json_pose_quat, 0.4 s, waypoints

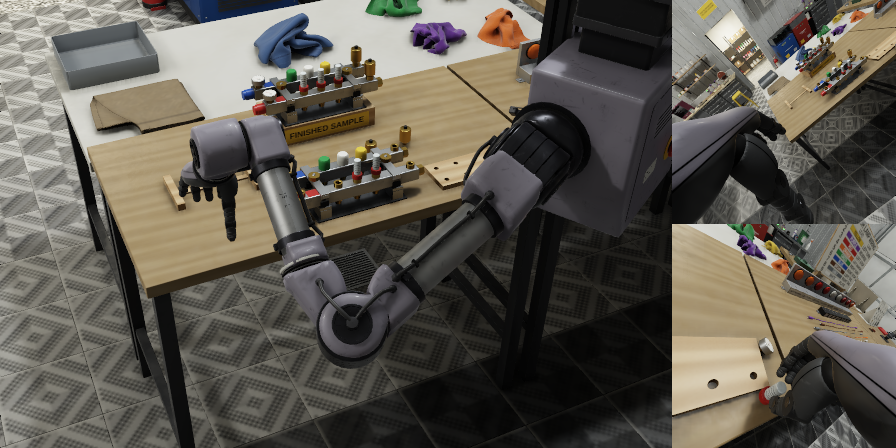R 365 -672 65, 0 1 -100, 26 -96 -1, 27, tips 15 26 124, 22 68 125, 5 67 125, -11 40 66, -27 37 59. L 480 400 458, 0 0 -100, -82 57 0, 96, tips 15 12 123, 26 -105 124, 5 -106 125, -16 -106 122, -40 -102 103. Base. Camera -357 1229 1335, 47 -64 -61, -81 -59 -1
{"right": {"position": [0.365, -0.672, 0.065], "rotation": [0.005, -0.991, -0.132, 0.001], "gripper": 0.027, "thumb": [0.015, 0.026, 0.124], "index": [0.022, 0.068, 0.125], "middle": [0.005, 0.067, 0.125], "ring": [-0.011, 0.040, 0.066], "little": [-0.027, 0.037, 0.059]}, "left": {"position": [0.480, 0.400, 0.458], "rotation": [0.001, 0.462, -0.887, 0.001], "gripper": 0.096, "thumb": [0.015, 0.012, 0.123], "index": [0.026, -0.105, 0.124], "middle": [0.005, -0.106, 0.125], "ring": [-0.016, -0.106, 0.122], "little": [-0.040, -0.102, 0.103]}, "base": [0.000, 0.000, 0.000]}

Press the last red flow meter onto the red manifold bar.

{"right": {"position": [0.365, -0.673, 0.051], "rotation": [0.004, -0.991, -0.132, 0.000], "gripper": 0.017, "thumb": [0.015, 0.032, 0.124], "index": [0.022, 0.064, 0.125], "middle": [0.005, 0.062, 0.125], "ring": [-0.012, 0.040, 0.066], "little": [-0.027, 0.037, 0.060]}}
